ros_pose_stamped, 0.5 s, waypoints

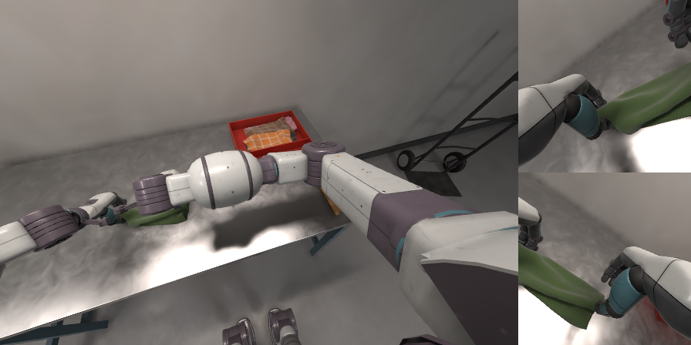R 544 188 74, 1 1 -100, 100 1 1, 46, tips 21 25 154, 30 91 155, 6 91 155. L 543 405 22, -1 -1 -100, -100 -2 1, 4, tips 21 -48 150, 31 -75 154, 6 -70 151. Base. Head -14 54. Camera 162 -19 673, 56 -14 -81, -25 -97 0
right_pose: {position: {x: 0.5442, y: 0.1876, z: 0.0739}, orientation: {x: 0.704, y: 0.710, z: 0.008, w: 0.003}}
right_gripper: {position: 0.0460}
right_thumb: {thumb_x: 0.0210, thumb_y: 0.0247, thumb_z: 0.1536}
right_index: {index_x: 0.0297, index_y: 0.0910, index_z: 0.1546}
right_middle: {middle_x: 0.0058, middle_y: 0.0912, middle_z: 0.1548}
left_pose: {position: {x: 0.5430, y: 0.4055, z: 0.0223}, orientation: {x: 0.714, y: -0.700, z: 0.002, w: 0.006}}
left_gripper: {position: 0.0039}
left_thumb: {thumb_x: 0.0208, thumb_y: -0.0484, thumb_z: 0.1501}
left_index: {index_x: 0.0307, index_y: -0.0750, index_z: 0.1538}
left_middle: {middle_x: 0.0059, middle_y: -0.0704, middle_z: 0.1511}
base: {forward: 0.0000, left: 0.0000, turn_left: 0.000}
head: {pan: -0.250, tilt: 0.951}

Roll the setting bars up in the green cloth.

right_pose: {position: {x: 0.5403, y: 0.2039, z: 0.0876}, orientation: {x: 0.697, y: 0.717, z: 0.009, w: -0.003}}
right_gripper: {position: 0.0598}
right_thumb: {thumb_x: 0.0211, thumb_y: 0.0177, thumb_z: 0.1536}
right_index: {index_x: 0.0297, index_y: 0.0984, index_z: 0.1546}
right_middle: {middle_x: 0.0058, middle_y: 0.0985, middle_z: 0.1548}
left_pose: {position: {x: 0.5422, y: 0.4067, z: 0.0164}, orientation: {x: 0.714, y: -0.701, z: -0.001, w: 0.006}}
left_gripper: {position: 0.0000}
left_thumb: {thumb_x: 0.0222, thumb_y: -0.0521, thumb_z: 0.1503}
left_index: {index_x: 0.0298, index_y: -0.0666, index_z: 0.1524}
left_middle: {middle_x: 0.0058, middle_y: -0.0724, middle_z: 0.1532}
base: {forward: 0.0001, left: 0.0001, turn_left: 0.000}
head: {pan: -0.248, tilt: 0.951}
